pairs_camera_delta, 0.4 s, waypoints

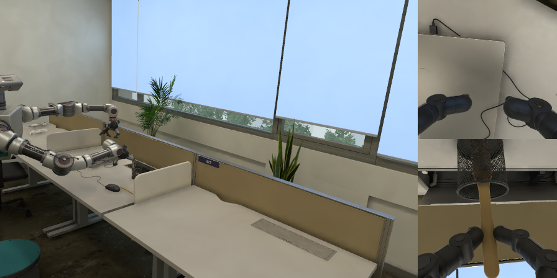R -537 143 2238, 40 42 81, -84 -19 51, 8, tips 0 -13 145, 23 99 132, 0 13 146, -23 99 132. L -793 -10 2638, -12 94 31, 92 22 -32, 28, tips 0 24 129, 23 -103 129, 0 -22 131, -23 -103 129. Base. Camera 861, 7 -97 -24

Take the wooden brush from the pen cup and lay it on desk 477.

R: position x=+4 y=-50 z=-12 rotation rx=+0.1 ry=+0.5 rz=+0.0 grip=-8 thumb thumb_x=+0 thumb_y=+16 thumb_z=-7 index index_x=+0 index_y=-10 index_z=+7 middle middle_x=+0 middle_y=-24 middle_z=-12 ring ring_x=+0 ring_y=-10 ring_z=+7 | L: position x=+0 y=-1 z=+0 rotation rx=+0.1 ry=+0.6 rz=+0.1 thumb thumb_x=+0 thumb_y=+0 thumb_z=+0 index index_x=+0 index_y=+0 index_z=+0 middle middle_x=+0 middle_y=+0 middle_z=+0 ring ring_x=+0 ring_y=+0 ring_z=+0 | base forward=+0 left=+1 turn_left=+0.0
